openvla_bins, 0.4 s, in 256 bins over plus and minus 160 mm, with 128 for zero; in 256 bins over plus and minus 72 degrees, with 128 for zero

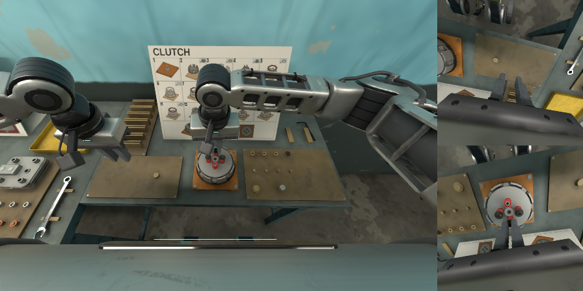R -9 7 464, 0 54 84, -100 5 -3, 8. L -250 28 405, 0 54 84, -100 -1 0, 22. Base. Head 0 57. Camera 489, 0 -54 -84

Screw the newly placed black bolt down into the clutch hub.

128 128 128 128 173 199 1 128 128 128 128 128 128 50 128 128 128 128 128
